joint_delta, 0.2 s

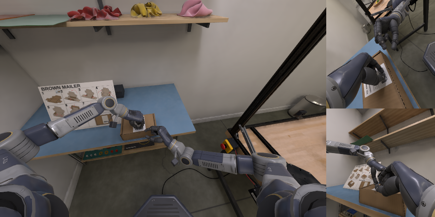R joints 44 49 -124 88 63 43 17, 432 86 916, 22 93 -28, 61 9 78, 7, tips 15 31 124, 16 63 125, 6 43 74, -10 40 66, -21 39 59. L joints 50 77 -95 84 106 -58 -54, 495 146 882, 1 0 -100, -19 98 0, 0, tips 15 -38 124, 16 -55 125, 6 -44 72, -10 -41 64, -22 -39 58. Torso joints 565. Base. Head 0 45. Camera 115 0 1429, 70 0 -71, 0 -100 0

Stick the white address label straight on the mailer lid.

Rt500500500i500500500m500500500r500500500l500500500 L500498498499500499499503t500507500i499492501m500500501r500500501l501500501 E499500
